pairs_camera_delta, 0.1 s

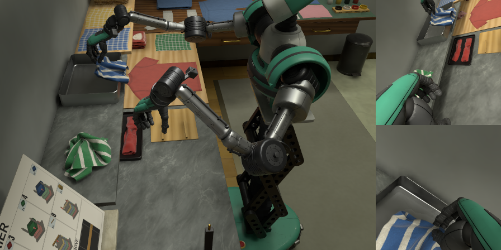R -370 -268 1423, -8 75 66, -100 -4 -7, 0, tips 16 43 122, 21 58 125, 4 56 125, -13 52 122, -27 54 109. L -94 3 1047, 9 80 60, 74 35 -57, 45, tips 15 -17 124, 21 -77 125, 4 -77 125, -13 -77 122, -28 -79 110. Base. Camera 1210, 0 -75 -66

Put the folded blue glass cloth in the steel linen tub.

R: position x=-3 y=+4 z=+4 rotation rx=+0.1 ry=-0.3 rz=+0.3 thumb thumb_x=+1 thumb_y=+9 thumb_z=-3 index index_x=+0 index_y=-9 index_z=-3 middle middle_x=+0 middle_y=-3 middle_z=-1 ring ring_x=+0 ring_y=+1 ring_z=+0 little little_x=+0 little_y=+0 little_z=+0 | L: position x=+0 y=+0 z=+0 grip=+1 thumb thumb_x=+0 thumb_y=+0 thumb_z=+0 index index_x=+0 index_y=+0 index_z=+0 middle middle_x=+0 middle_y=+1 middle_z=+0 ring ring_x=+0 ring_y=+0 ring_z=+0 little little_x=+0 little_y=+0 little_z=+0 | base forward=+0 left=+0 turn_left=+0.0
